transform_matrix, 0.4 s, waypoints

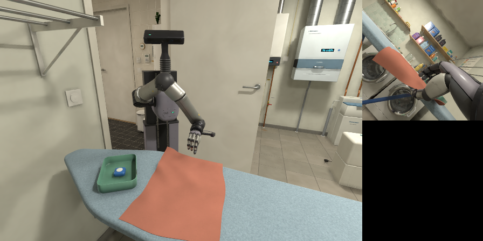R 494 10 891, 59 -40 -70, 58 -39 72, 35, tips 13 15 105, 18 63 105, 4 64 105, -11 64 102. Camera 1124 -288 1279, -88 33 -33, 34 94 1
matrix: 0.559 0.580 0.593 0.494 0.829 -0.386 -0.404 0.010 -0.006 0.718 -0.696 0.891; gripper: 0.035; thumb: 0.013 0.015 0.105; index: 0.018 0.063 0.105; middle: 0.004 0.064 0.105; ring: -0.011 0.064 0.102

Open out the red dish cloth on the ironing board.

matrix: 0.573 0.551 0.607 0.514 0.820 -0.383 -0.426 -0.009 -0.002 0.741 -0.671 0.880; gripper: 0.055; thumb: 0.013 0.005 0.105; index: 0.018 0.073 0.105; middle: 0.004 0.074 0.105; ring: -0.011 0.074 0.102
